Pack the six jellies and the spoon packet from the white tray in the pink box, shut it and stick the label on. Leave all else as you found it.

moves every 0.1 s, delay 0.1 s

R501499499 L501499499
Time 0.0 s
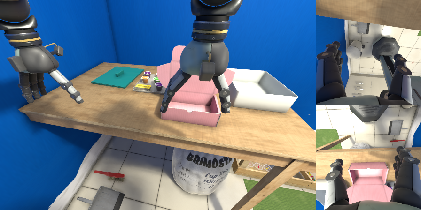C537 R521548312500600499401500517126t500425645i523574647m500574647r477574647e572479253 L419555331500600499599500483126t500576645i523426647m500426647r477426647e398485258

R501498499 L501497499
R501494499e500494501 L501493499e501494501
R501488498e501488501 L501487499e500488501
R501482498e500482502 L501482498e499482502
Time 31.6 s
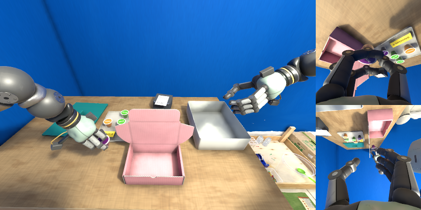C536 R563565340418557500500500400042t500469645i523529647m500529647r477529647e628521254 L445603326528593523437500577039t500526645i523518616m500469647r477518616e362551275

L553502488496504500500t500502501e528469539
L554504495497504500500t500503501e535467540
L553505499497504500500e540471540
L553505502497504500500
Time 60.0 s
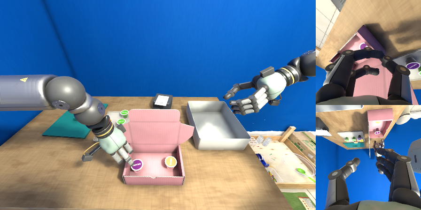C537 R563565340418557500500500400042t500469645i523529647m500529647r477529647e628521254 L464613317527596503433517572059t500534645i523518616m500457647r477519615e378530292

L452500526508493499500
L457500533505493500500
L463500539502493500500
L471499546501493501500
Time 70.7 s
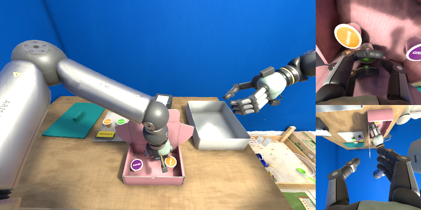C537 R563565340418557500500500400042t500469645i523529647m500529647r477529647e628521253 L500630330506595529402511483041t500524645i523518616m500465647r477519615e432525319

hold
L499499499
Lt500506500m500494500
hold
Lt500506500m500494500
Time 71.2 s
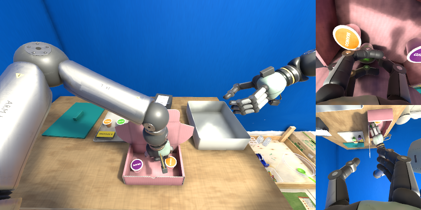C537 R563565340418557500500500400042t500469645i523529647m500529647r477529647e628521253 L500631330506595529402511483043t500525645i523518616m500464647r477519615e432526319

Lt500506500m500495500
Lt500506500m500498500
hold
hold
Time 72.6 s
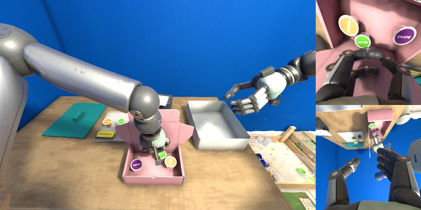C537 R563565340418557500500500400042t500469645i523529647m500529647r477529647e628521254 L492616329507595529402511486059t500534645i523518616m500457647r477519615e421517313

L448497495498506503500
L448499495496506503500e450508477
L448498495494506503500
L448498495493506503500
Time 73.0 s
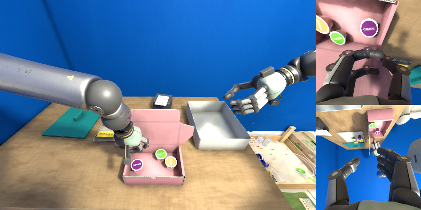C537 R563565340418557500500500400042t500469645i523529647m500529647r477529647e628521253 L471613327506596526400507495059t500534645i523518616m500457647r477519615e398519303

L448499495493506503500
L448499498496506502500
L448499502499506501500
L451499511503506501500e467524467
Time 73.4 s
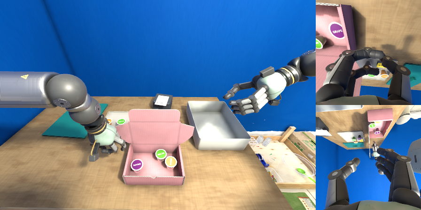C537 R563565340418557500500500400042t500469645i523529647m500529647r477529647e628521254 L448613326505598517400505504059t500534645i523518616m500457647r477519615e377528290

L457499522506507501500e476521473
L469499534508507502500
L481500542507507503500
L501499545505508504500
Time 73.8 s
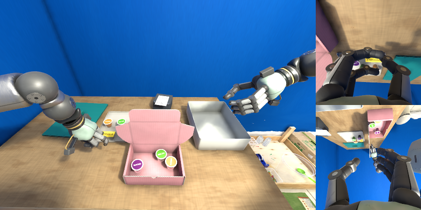C536 R563565340418557500500500400042t500469645i523529647m500529647r477529647e629521254 L430613335507597524401503514059t500534645i523518616m500457647r477519615e366538278

L519499543503508503500
L532498539502507503500e535478538
L537498535502506503500e540478538
L538498532501505502500e540483535
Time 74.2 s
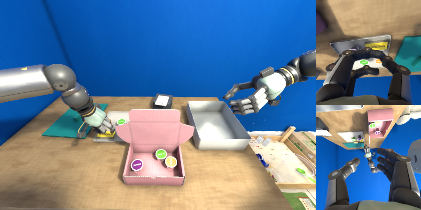C537 R563565340418558500500500400042t500469645i523529647m500529647r477529647e628521254 L435613354505596527403498525059t500534645i523518616m500457647r477519615e375532289

L534499528501505501500e537489529
L526499521501504501500
L517499513501503501500
L508498506
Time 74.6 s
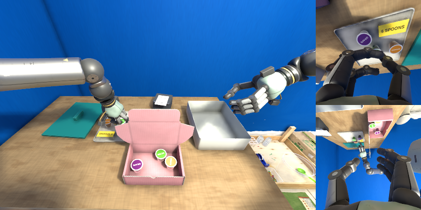C537 R563565340418557500500500400042t500469645i523529647m500529647r477529647e628521253 L449613366504596527405495532059t500534645i523518616m500457647r477519615e390526301

L502499501
hold
hold
L498508496
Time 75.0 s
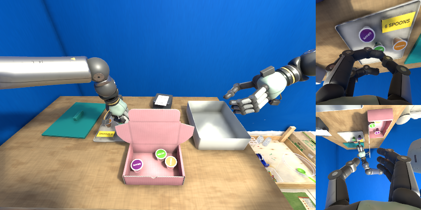C537 R563565340418557500500500400042t500469645i523529647m500529647r477529647e628521253 L452612368504596528406495534059t500534645i523518616m500457647r477519615e393526303

L497519493
L495530491
L495536491
L497531494
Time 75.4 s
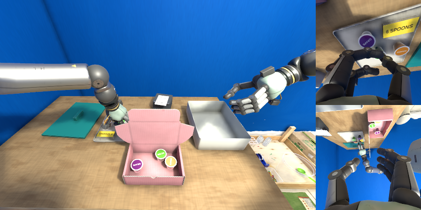C537 R563565340418557500500500400042t500469645i523529647m500529647r477529647e628521253 L451620366504596528406495533059t500534645i523518616m500457647r477519615e391529304

L499521497
L500510498
hold
L500499499
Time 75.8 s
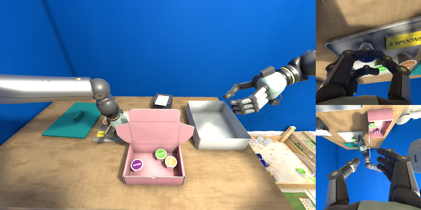C537 R563565340418557500500500400042t500469645i523529647m500529647r477529647e628521253 L450630365504596528406495533059t500534645i523518616m500457647r477519615e390534305

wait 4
L500499499
hold
hold
L500499499t500495501m500506500
hold
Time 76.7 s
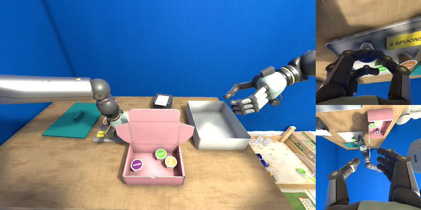C537 R563565340418557500500500400042t500469645i523529647m500529647r477529647e628521253 L450630365505596528406495533059t500534645i523518616m500458647r477519615e390535305

Lt500494500m500506500
Lt500495500m500505500
Lm500505500
Lm500505500
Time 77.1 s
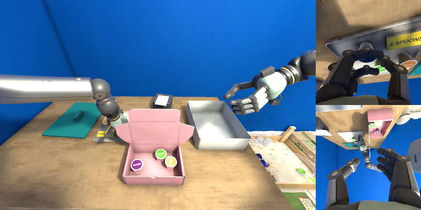C537 R563565340418557500500500400042t500469645i523529647m500529647r477529647e628521253 L450630365505596528406495533046t500528645i523518616m500465647r477519615e390534305

Lt500498500m500505500
Lt500496499m500505499
Lt500494498
Lt500493498
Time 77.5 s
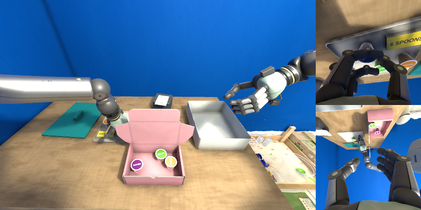C537 R563565340418557500500500400042t500469645i523529647m500529647r477529647e628521253 L450630365505596528406495533042t500527645i523518616m500467647r477519615e390534305

Lt500493498
hold
L500497499
L500489499
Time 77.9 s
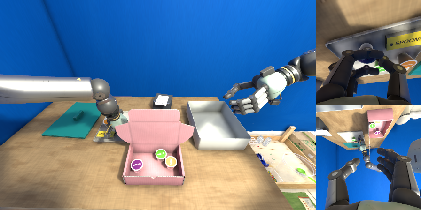C537 R563565340418557500500500400042t500469645i523529647m500529647r477529647e628521253 L450630365505596528406495533040t500524644i523518616m500466647r477519615e390534305

L500478499
L499465499
L499454499
L499448499500501500500
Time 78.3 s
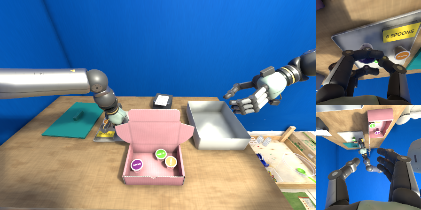C537 R563565340418557500500500400042t500469645i523529647m500529647r477529647e628521253 L450619365505596528406495534040t500523644i523518616m500466647r477519615e389531303

L499447500499502500500
L498446501499502500500e505475491
L497446502500502500500e509467488
L497446502500502500500e512463485
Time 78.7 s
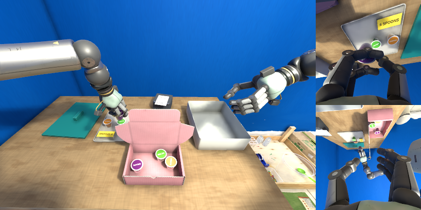C537 R563565340418557500500500400042t500469645i523529647m500529647r477529647e628521253 L450596366506596527407495536040t500523644i523518616m500466647r477519615e389522299

L497446501500502500500e514466485
L497445501500502500500e515470487
L498445500500502500500e518469486
L502448496500502500500e519471486
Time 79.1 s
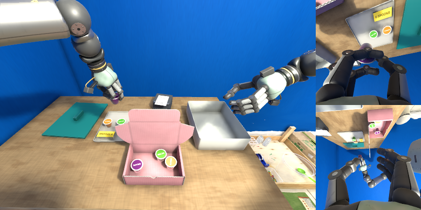C537 R563565340418557500500500400042t500469645i523529647m500529647r477529647e628521254 L448573367507596527408495539040t500523644i523518616m500466647r477519615e394508292

L508450490500503500500e521471484
L519460480500503500500e519474483
L528472470500503500500e515480486
L534485464
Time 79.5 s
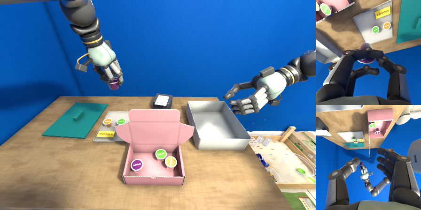C537 R563565340418557500500500400042t500469645i523529647m500529647r477529647e628521254 L454554361508596527410495543040t500523644i523518616m500466647r477519615e401495284

L536494462500502500500
L536499462500503500500
L536500462
L536502461500502500500e512492497
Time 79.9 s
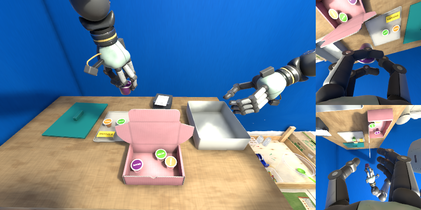C537 R563565340418557500500500400042t500469645i523529647m500529647r477529647e628521254 L470552345508596527411495546040t500523644i523518616m500466647r477519615e404491280

L536505461500503500500e513493498
L533515465500503499500e510498505
L527528472499503499500e507504512
L516541483499503499500e504510518
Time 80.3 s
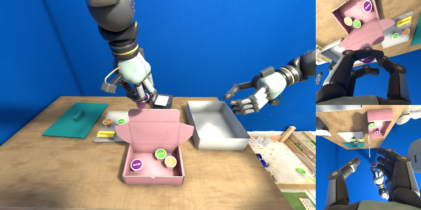C536 R563565340418557500500500400042t500469645i523529647m500529647r477529647e628521254 L485557330509596527413494549040t500523644i523518616m500466647r477519615e408489280

L506549493499503499500e500515522
L499552499500503499500e497518523
L496553501500503500500e498523527
L496553501500502500500
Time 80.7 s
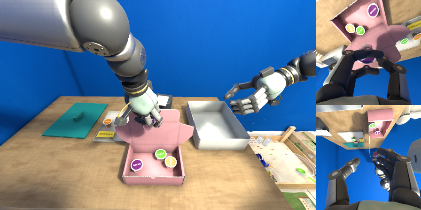C537 R563565340418557500500500400042t500469645i523529647m500529647r477529647e628521254 L488578327510596526415495553040t500523644i523518616m500466647r477519615e409494288

L496552502500502500500
L496549502500503500500
L496546502
L497536501501502499500e504516515
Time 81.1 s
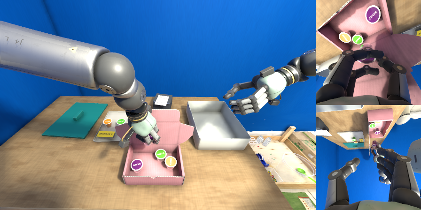C537 R563565340418557500500500400042t500469645i523529647m500529647r477529647e628521254 L487600328511596525417495556040t500523644i523518616m500466647r477519615e410504299

L498523500e503510509
L498510499
L499502498500500500500
L499499499
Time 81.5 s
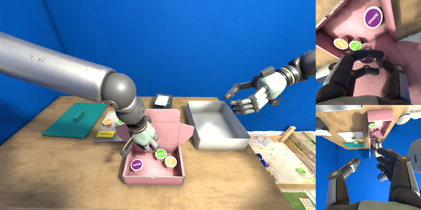C537 R563565340418557500500500400042t500469645i523529647m500529647r477529647e628521253 L487609328512596526418495557040t500523644i523518616m500466647r477519615e411509304

hold
hold
hold
L499507499
L498517499
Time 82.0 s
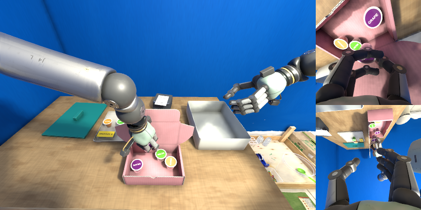C537 R563565340418557500500500400042t500469645i523529647m500529647r477529647e628521254 L487610328512596526418495557040t500523644i523518616m500466647r477519615e411509304

L497527499500501500500
L497533499
L498532499e508517514
L499527499
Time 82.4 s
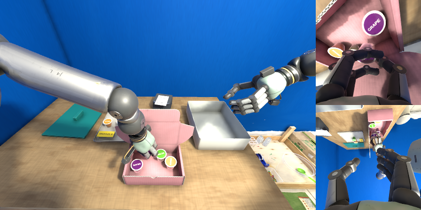C537 R563565340418557500500500400042t500469645i523529647m500529647r477529647e628521254 L486622328512596525418495557040t500523644i523518616m500466647r477519615e412515309

L500520499
L499514499
L499507499
hold
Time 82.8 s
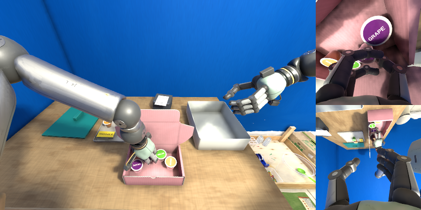C537 R563566340418557500500500400042t500469645i523529647m500529647r477529647e628521254 L486631328512596526418495557040t500523644i523518616m500466647r477519615e415521313

hold
hold
Lt500506500m500494500
hold
Lt500506500m500494500
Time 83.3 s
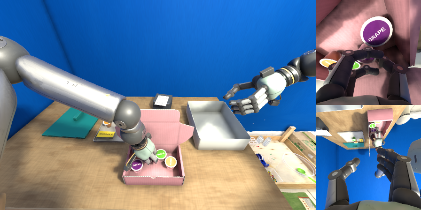C537 R563565340418557500500500400042t500469645i523529647m500529647r477529647e628521254 L486631328512596526418495557044t500525644i523518616m500463647r477519615e415521313

Lt500506500m500494500
Lt500504500m500496500
Lt500502500m500498500
Lt500501500
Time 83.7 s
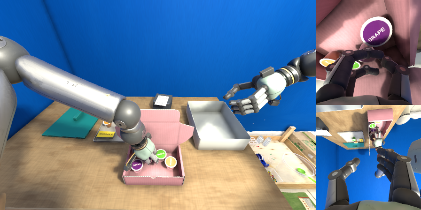C537 R563566340418557500500500400042t500469645i523529647m500529647r477529647e628521254 L486631328512596526418495557057t500533644i523518616m500457647r477519615e415521313

Lt500502501
hold
Lt500502501
hold
Lt500501500
L499498499
L499490499
L499478499
L499464499e493479485
L499455498e491474481
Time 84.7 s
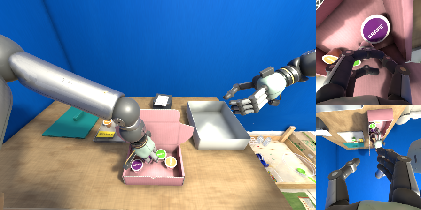C537 R563566340418557500500500400042t500469645i523529647m500529647r477529647e628521253 L486626328512596526418495557059t500534645i523518616m500457647r477519615e413519311

L501448498498499500500e491475479
L501446498497498500500e492477479
L501446498496498500500e494478479
L501447498496498501500e497479480
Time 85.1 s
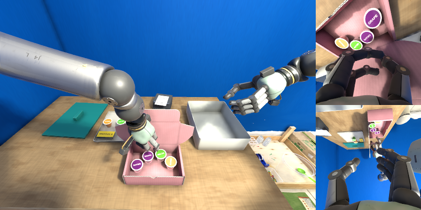C537 R563565340418557500500500400042t500469645i523529647m500529647r477529647e628521254 L486605328512596524418496556059t500534645i523518616m500457647r477519615e409508302

L502446498496497500500e500480481
L502445497496497500500e502481482
L501445497496498500500e505481482
L500446498496498501500e508481483
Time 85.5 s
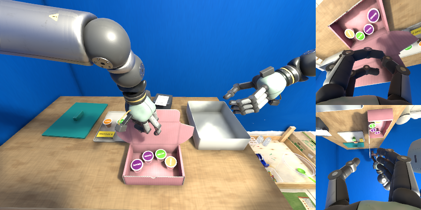C537 R563565340418557500500500400042t500469645i523529647m500529647r477529647e628521254 L487582327511598519415499553059t500534645i523518616m500457647r477519615e408499293

L496449503495497501500e511478479
L489451509495497500500e512477475
L478462520495497500500e510484482
L468474529495497501500
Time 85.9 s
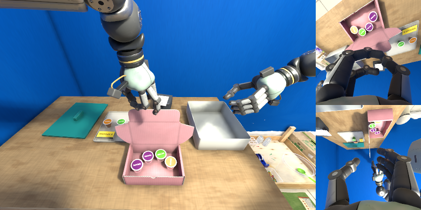C537 R563566340418557500500500400042t500469645i523529647m500529647r477529647e628521254 L485559329510599512414502550059t500534645i523518616m500457647r477519615e411489283

L463488535496498501500
L461497537496498500500e510496499
L460501537496497501500e514496502
L461503535497497501500e516501510
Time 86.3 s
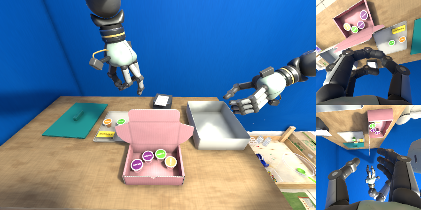C537 R563565340418557500500500400042t500469645i523529647m500529647r477529647e628521254 L471553343509599505412506547059t500534645i523518616m500457647r477519615e414487281

L466515532496497501500e512508518
L470529528495497501500
L480541519496497501500
L491549508496498500500
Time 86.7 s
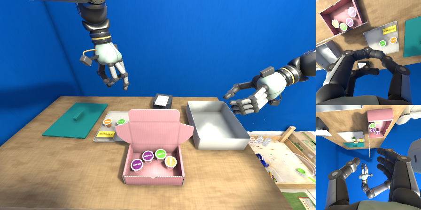C537 R563565340418557500500500400042t500469645i523529647m500529647r477529647e628521254 L456559358508600498410508543059t500534645i523518616m500457647r477519615e418489287

L497553500496498500500
L500553497497498501500
L502552497497498501500
L503553497497497500500
